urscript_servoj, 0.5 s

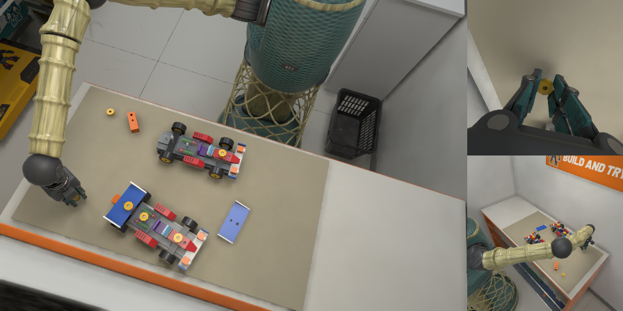R joints 125 47 29 76 -57 -66 -53, 837 -551 61, 0 -1 -100, -89 46 0, 23. Torso joints 603. Base. Camera 1020 -96 1083, -42 -1 -91, -26 96 11
servoj([2.1730, 0.8170, 0.5029, 1.3269, -0.9943, -1.1445, -0.9301])
rq_move(203)
set_torso([0.603])
set_base([0.000, 0.000, 0.0000])

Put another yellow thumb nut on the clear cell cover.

servoj([2.2859, 0.8556, 0.5581, 1.3976, -1.0394, -1.2700, -1.2294])
rq_move(255)
set_base([0.000, 0.000, 0.0002])
